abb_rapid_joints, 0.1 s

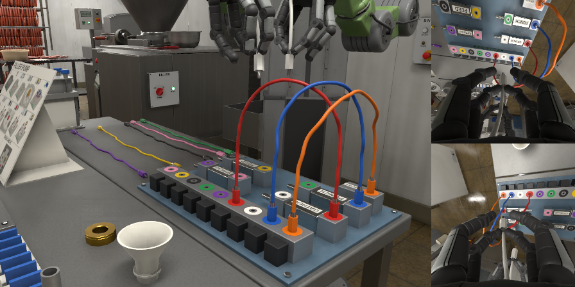R joints 8 4 82 40 135 154 -104, 575 -193 330, 19 29 -94, -73 -60 -33, 22, tips 18 -19 147, 18 19 147, -18 10 146, -18 -9 146. L joints -38 3 62 73 106 163 17, 473 -108 325, 27 -21 -94, 61 79 0, 23, tips 18 19 147, 18 -19 147, -18 -10 147, -18 9 146. Torso joints 828. Base. Camera 1181 -190 355, -95 -9 -29, -9 100 0
T_ROB_R: MoveAbsJ [8.2,3.5,81.9,40.2,134.8,154.2,-103.7], vmax, fine, tool0;
T_ROB_R: g_MoveTo 22.0;
T_ROB_R: Set_thumb [18.4,-19.0,146.6];
T_ROB_R: Set_index [18.4,18.9,146.6];
T_ROB_R: Set_middle [-18.4,9.7,146.2];
T_ROB_R: Set_ring [-18.4,-9.5,146.1];
T_ROB_L: MoveAbsJ [-37.8,3.1,62.2,72.7,106.3,163.2,16.7], vmax, fine, tool0;
T_ROB_L: g_MoveTo 22.7;
T_ROB_L: Set_thumb [18.4,19.3,146.6];
T_ROB_L: Set_index [18.4,-19.4,146.7];
T_ROB_L: Set_middle [-18.4,-9.7,146.9];
T_ROB_L: Set_ring [-18.4,9.3,146.5];
Set_torso [827.9];
Set_base [0.0,0.0,0.0];

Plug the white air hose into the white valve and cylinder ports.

T_ROB_R: MoveAbsJ [8.2,3.5,81.9,40.2,134.8,154.2,-103.6], vmax, fine, tool0;
T_ROB_R: g_MoveTo 21.7;
T_ROB_R: Set_thumb [18.4,-19.1,146.6];
T_ROB_R: Set_index [18.4,19.0,146.5];
T_ROB_R: Set_middle [-18.4,-42.1,96.4];
T_ROB_R: Set_ring [-18.4,41.5,96.1];
T_ROB_L: MoveAbsJ [-37.7,3.0,62.3,72.7,106.3,163.2,16.6], vmax, fine, tool0;
T_ROB_L: g_MoveTo 23.1;
T_ROB_L: Set_thumb [18.4,19.6,147.4];
T_ROB_L: Set_index [18.4,-19.8,147.2];
T_ROB_L: Set_middle [-18.4,44.0,94.0];
T_ROB_L: Set_ring [-18.4,-43.6,94.6];
